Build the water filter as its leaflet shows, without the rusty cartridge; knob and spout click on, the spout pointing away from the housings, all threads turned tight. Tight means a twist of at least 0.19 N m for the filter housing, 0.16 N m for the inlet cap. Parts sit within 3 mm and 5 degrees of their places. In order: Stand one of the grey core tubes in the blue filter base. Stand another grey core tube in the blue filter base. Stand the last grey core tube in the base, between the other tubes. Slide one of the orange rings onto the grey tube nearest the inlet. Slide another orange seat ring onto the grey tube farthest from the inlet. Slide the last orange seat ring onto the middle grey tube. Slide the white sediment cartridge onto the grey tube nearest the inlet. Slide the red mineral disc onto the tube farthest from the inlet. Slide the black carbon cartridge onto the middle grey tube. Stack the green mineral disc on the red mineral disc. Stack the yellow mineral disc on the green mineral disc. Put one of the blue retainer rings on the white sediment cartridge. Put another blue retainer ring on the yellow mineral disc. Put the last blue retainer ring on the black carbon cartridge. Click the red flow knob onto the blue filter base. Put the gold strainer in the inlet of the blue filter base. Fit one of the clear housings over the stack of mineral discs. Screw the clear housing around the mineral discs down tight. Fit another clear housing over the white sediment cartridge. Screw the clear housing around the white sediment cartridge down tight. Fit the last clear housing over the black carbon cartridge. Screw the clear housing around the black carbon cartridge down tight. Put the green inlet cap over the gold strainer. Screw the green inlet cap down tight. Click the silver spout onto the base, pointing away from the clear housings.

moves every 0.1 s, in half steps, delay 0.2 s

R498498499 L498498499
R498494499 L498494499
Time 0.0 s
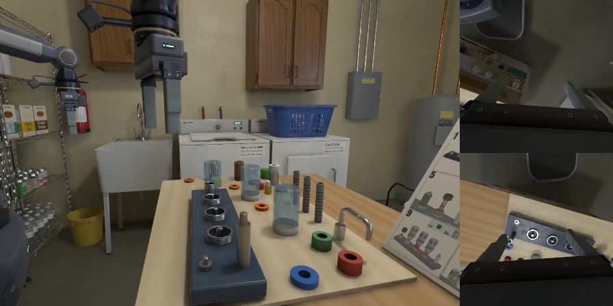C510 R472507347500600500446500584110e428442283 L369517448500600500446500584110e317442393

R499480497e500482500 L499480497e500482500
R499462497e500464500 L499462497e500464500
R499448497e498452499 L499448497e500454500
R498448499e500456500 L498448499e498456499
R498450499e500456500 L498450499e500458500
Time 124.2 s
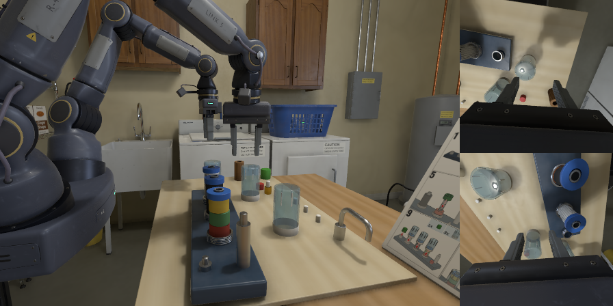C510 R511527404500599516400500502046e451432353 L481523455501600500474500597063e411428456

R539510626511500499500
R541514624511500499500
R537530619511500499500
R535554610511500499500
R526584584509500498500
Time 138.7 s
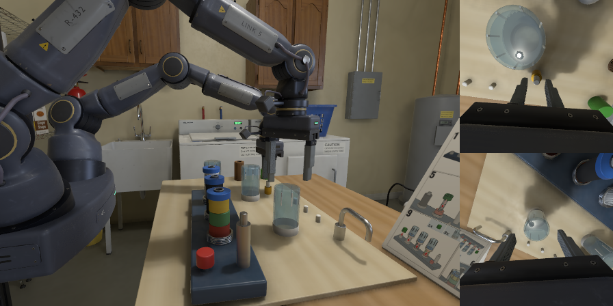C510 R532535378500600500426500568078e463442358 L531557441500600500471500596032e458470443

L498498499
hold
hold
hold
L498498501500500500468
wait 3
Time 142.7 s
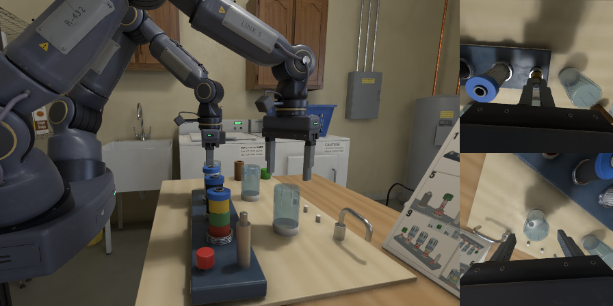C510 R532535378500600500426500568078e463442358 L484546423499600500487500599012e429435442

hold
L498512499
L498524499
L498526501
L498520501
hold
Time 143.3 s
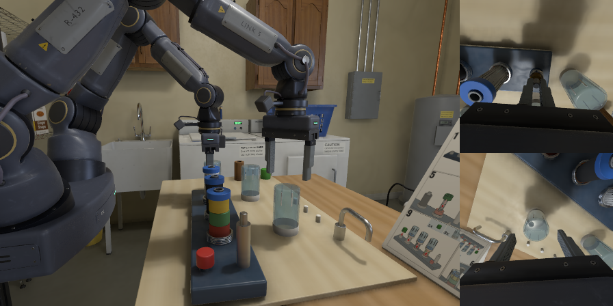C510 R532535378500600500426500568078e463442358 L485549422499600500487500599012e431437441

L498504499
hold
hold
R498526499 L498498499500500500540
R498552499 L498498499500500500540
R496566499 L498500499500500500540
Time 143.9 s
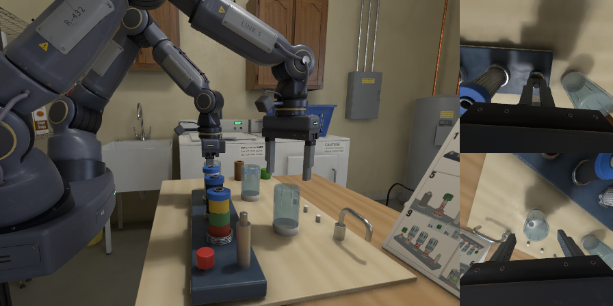C510 R532535378500600500426500568078e464443358 L484551423499600500487500599012e432437441

R498556501 L498500499500500500540
R498534499 L498498501500500500540
L498498501500500500540
L498498499500500500528
hold
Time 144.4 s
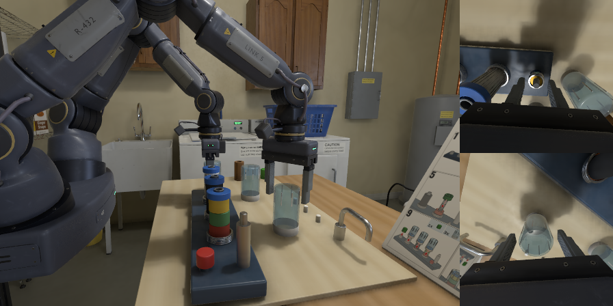C510 R532548378500600500426500568078e468447359 L484551423499600500487500599052e432437441

hold
hold
hold
hold
R498498501500500500474 L498474501
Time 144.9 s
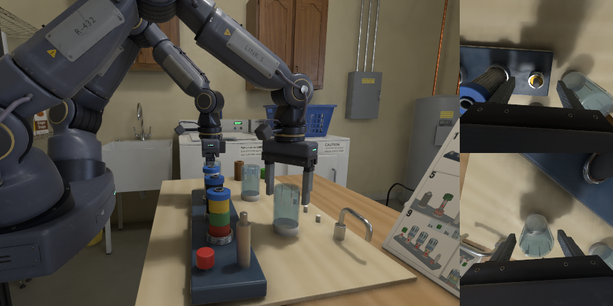C510 R532548378500600500426500568078e467447359 L484551422499600500487500599078e432437441

L497446503
L497416512501496498500
L499404527500492500500
L499414556500484500500
L497442582500478500500
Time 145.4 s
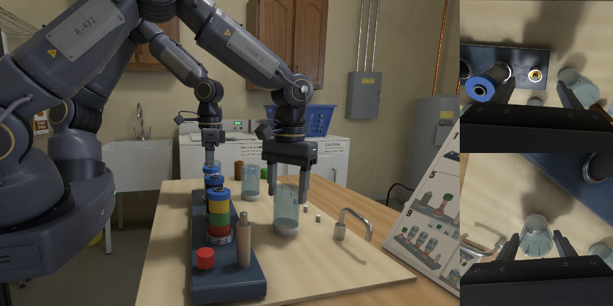C510 R531548378500600500426500568058e467447360 L484539424499600500485500599078e424432444

L498478593501474498500
L499510585501476498500
L499534560500482500500
L499540531500490500500
L498528508
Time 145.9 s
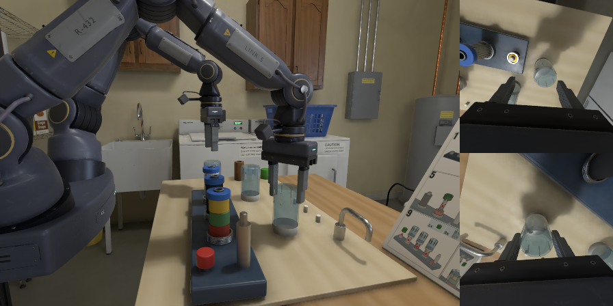C510 R531548378500600500426500568057e468447360 L485531444500600499466501594078e419430452

R499494498
R497470497501498498500 L498500499
R494440498501492498500 L498498499
R485414494498472499500
R477402487498452499500
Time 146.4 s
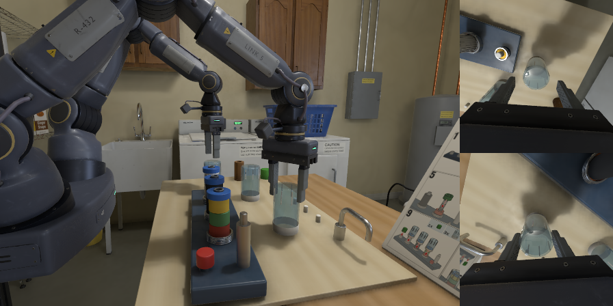C510 R531544378500600500426500567057e465444358 L485536447500600499464501593078e421431452

R466408480500430500500
R461426476499416502500
R458442473499406502500
R456452473500402500500
R454462472500400500500e464474452
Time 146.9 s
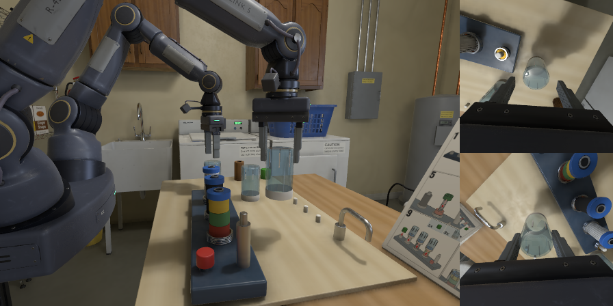C510 R524523373500600500401500517057e455434345 L485536446500600499464501593078e421431452

R454466472500398500500
R453472474500398500500
R454476472500398500500
R454478472498398499500
R454476472498398499500
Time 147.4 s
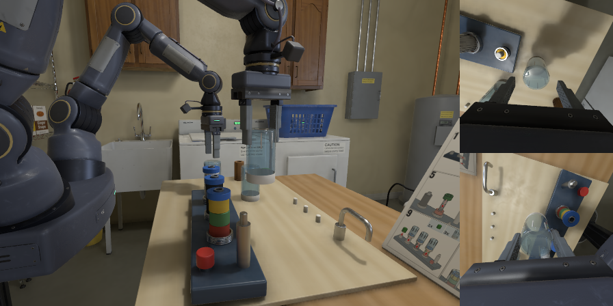C510 R513514366501600500426501433057e445428332 L485536447500600499464501593078e421431452

R453476474500398500500
R455478475499404502500
R468486480499430502500
R479492488500456500500
R485496494500472500500
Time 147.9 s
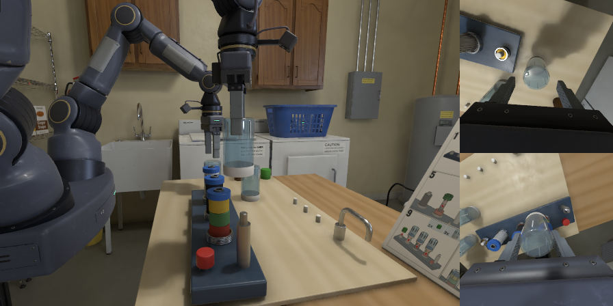C510 R502509360500600500505500400057e436426322 L485536446500600500464500593078e421431452

R487496494500474500500
R487496494500476500500
R488496492500476500500
R487498494500474500500e496502486
R487502494500476500500e506510471
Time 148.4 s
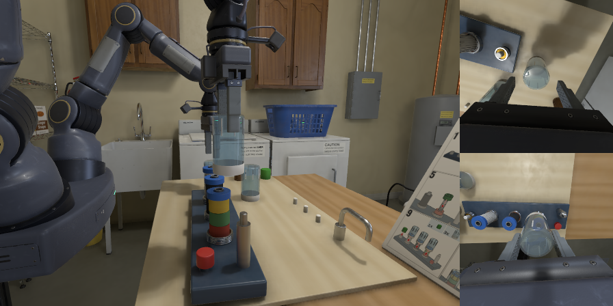C510 R498508358500600500531500405057e433425320 L485536446500600500464500593078e421431452

R488512492500478500500e516518459
R490520493500480500500e521522454
R491520495500482500500e523524457
R492510498e516516473
R496502501
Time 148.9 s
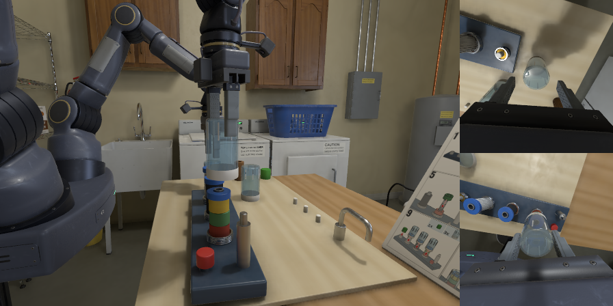C510 R496511356500600500550500413057e436429310 L485536446500600499464501593078e421431452

hold
hold
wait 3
R496498499
hold
hold
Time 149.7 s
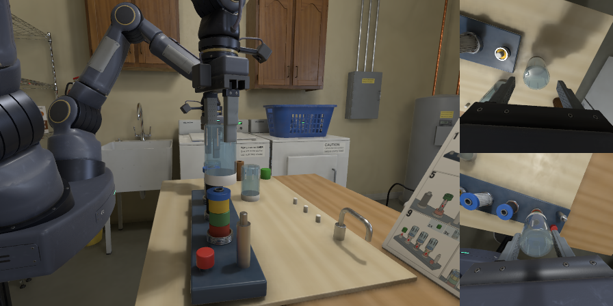C510 R496512356500600500552500414057e437430309 L485536446500600500464500593078e421431452

R498500501
R494512498
R492528498501498498500
R493538496
R496546499
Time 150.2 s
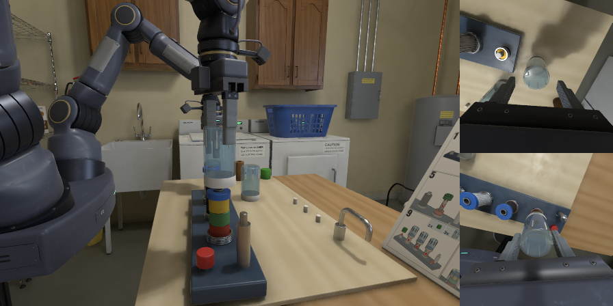C510 R495515355500600500552500415057e437430309 L485536446500600500464500593078e421431452

R500562500
R500576500
R498568499
R498550499
R496528501
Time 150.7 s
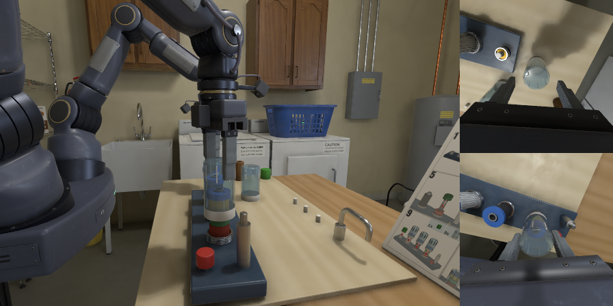C510 R495531355501600500553500415057e445434308 L485536446500600500464500593078e421431452

hold
hold
hold
R498502499
R498506499
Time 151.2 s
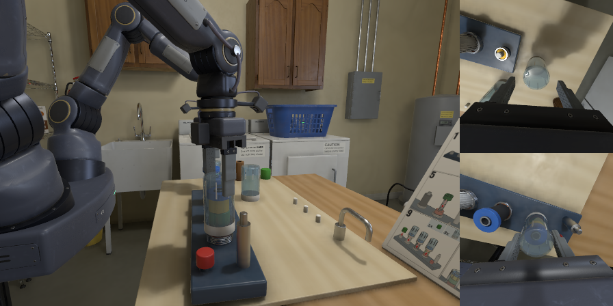C510 R495535355501600500553500415057e447435308 L485536446500600500464500593078e421431452

R498512499
R498514499500508500500
R498510499500548500500
R498502501501592498500
R498500499500616500500
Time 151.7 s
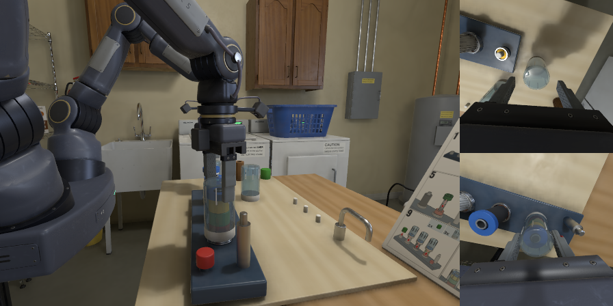C510 R495538355501600500541500409057e448436309 L485536446500600500464500593078e421431452

R498500499500622500500
R498500499500620500500
R498500499500618500500
R498500499500620500500
R498500499500622500500
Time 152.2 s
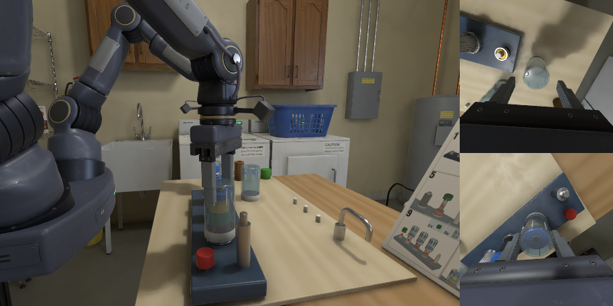C510 R495538355501600499440500420057e447433314 L485536447500600500464500593078e421431452

R498500499500622500500
R498500499500618500500
R498500499500622500500
R498500499500620500500
R499500498500622500500
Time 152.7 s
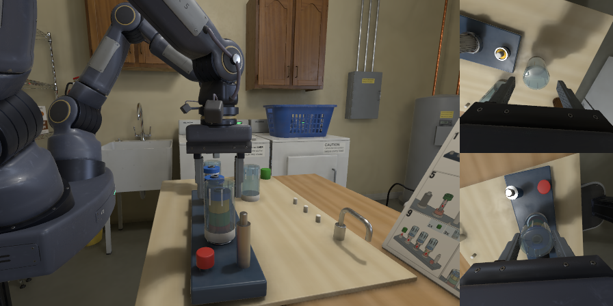C510 R495538355500600499401500515057e446431318 L485536446500600500464500593078e421431452

R499500498500622500500
R497500497500620500500
R496500499500620500500
R496500499500622500500
R496500499500622500500
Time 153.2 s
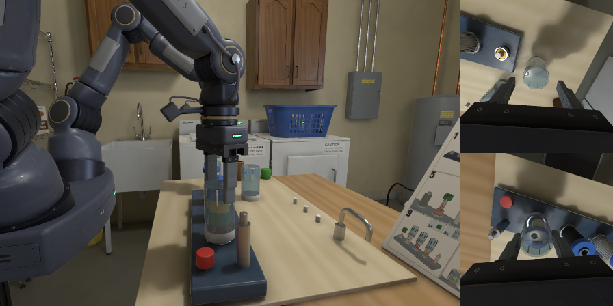C510 R495538355499600500467500594057e445429323 L485536447500600500464500593078e421431452

R496500499500618500500e499498512
R496500499500620500500
R496500499500622500500
R496500499500620500500
R496500499500620500500
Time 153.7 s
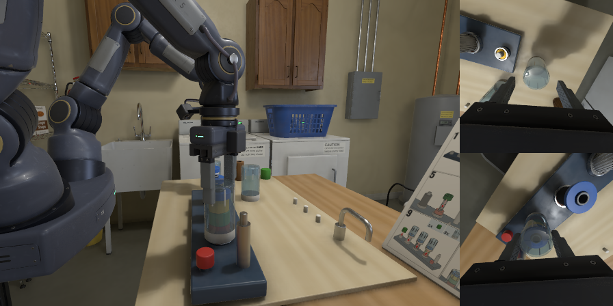C510 R495539355499600501569500573057e443428327 L485536446500600500464500593078e421431452

R496500499500618500500
R496500499500622500500
R496500499500622500500
R496500499500622500500
R496500499500620500500
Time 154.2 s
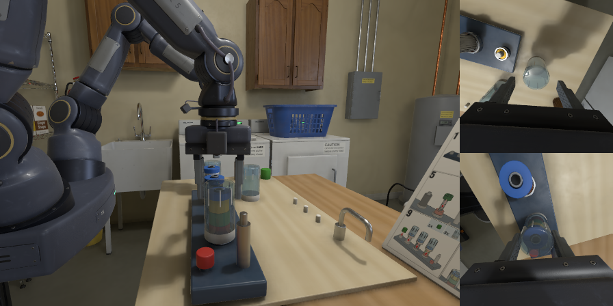C510 R495539355500600501596500474057e442426333 L485536447500600500464500593078e421431452

R496500499500618500500e494496544
R496500499500614500500e488496571
R498500499500574500500
R498500499500528500500
hold
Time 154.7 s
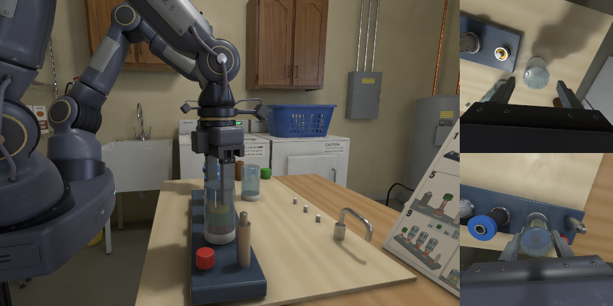C510 R495539355501600500534500406057e439425344 L485536447500600499464501593078e421431452

hold
R498500499500500500515
hold
hold
hold
R498498499500490500500e500502508
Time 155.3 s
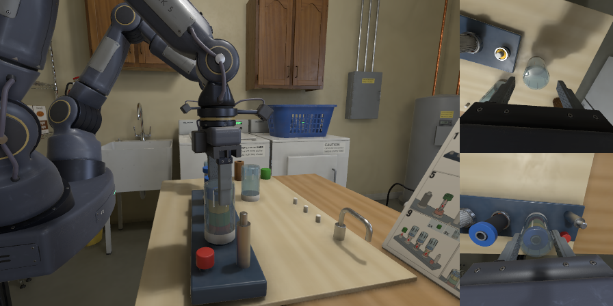C510 R495539355501600500532500405072e439425345 L485536446500600500464501593078e421431452

R498498499498450499500e502502507
R498498501498408501500
R498498499499386502500
R498498499500382500500
R498498499500380500500
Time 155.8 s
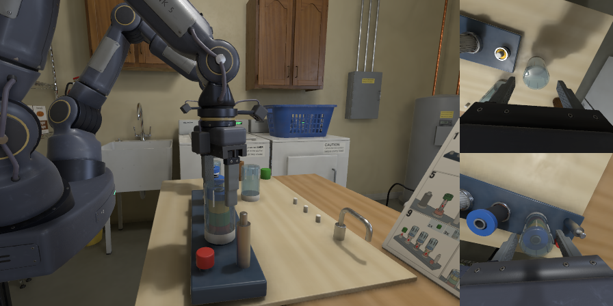C510 R495539355500600500569500428072e440425343 L485536447500600499464501593078e421431452

R498498499500378500500
R500498500500378500500
R498498499500380500500
R498498501500380500500
R498498499500380500500
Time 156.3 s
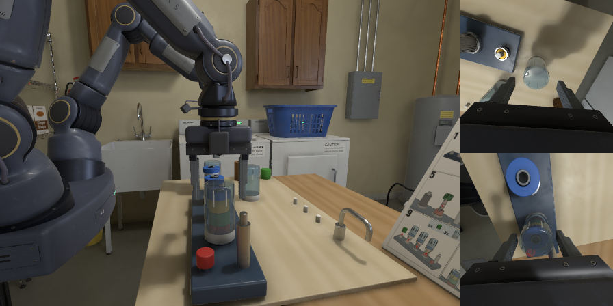C510 R495539355500600500596500528072e442426334 L485536446500600499464501593078e421431452

R498500499500380500500
R498500499500380500500
R498498501500378500500
R498498499500382500500
R498498499500382500500
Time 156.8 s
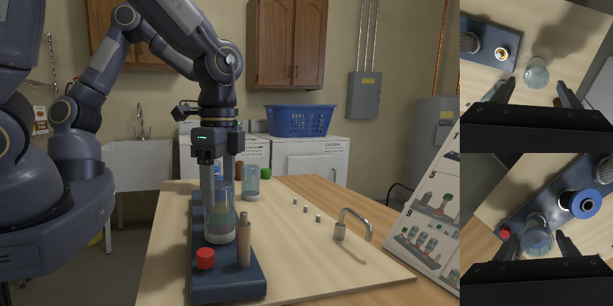C510 R495539355500600500520500598072e443428327 L485536446500600499464501593078e421431452

R498498499498380499500
R498498501498378499500
R498500501500378500500
R498500499500378500500
R498498499500382500500
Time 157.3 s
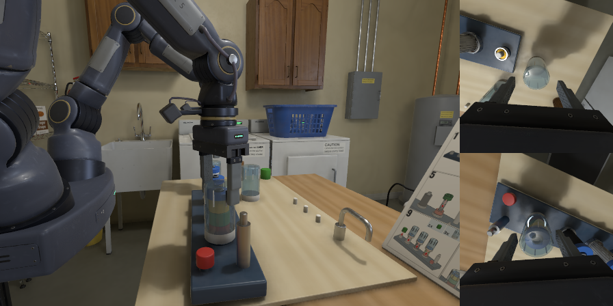C510 R495539355500600500423501564072e445429322 L485536446500600500464501593078e421431452

R498498499500378500500
R498498499500380500500
R498500501498380499500
R498500501498378499500
R496500499500378500500
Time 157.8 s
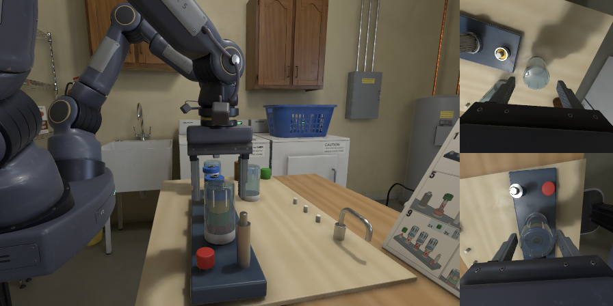C510 R495539355500600500407500463072e446431318 L485536446500600500464500593078e421431452

R496498499500382500500
R498498499500380500500
R498498501500378500500
R498498499500380500500
R498500499500390500500e510514478
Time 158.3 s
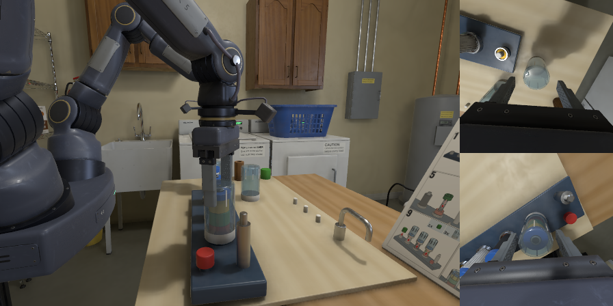C510 R495539355500600500491500400072e447433313 L485536446500600500464500593078e421431452

R498500499500426500500
hold
hold
hold
R498498501500500500480
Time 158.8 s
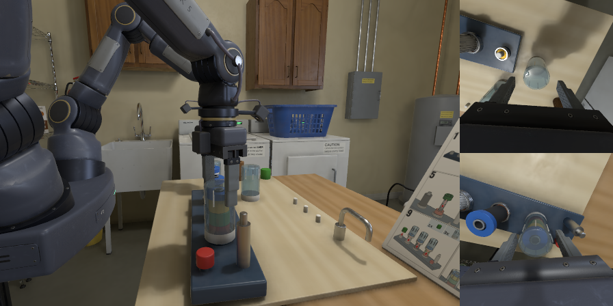C510 R495539355500600500552500415072e449435310 L485536446500600500464500593078e421431452

hold
hold
hold
hold
hold
R498498499500526500500
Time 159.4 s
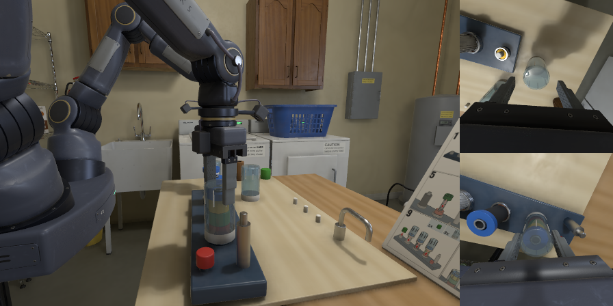C510 R495539355500600500552500415058e449435310 L485536446500600500464500593078e421431452

R500500500500572500500
R500500500500606500500
R500500500500618500500
R500500500500622500500
R500500500500622500500
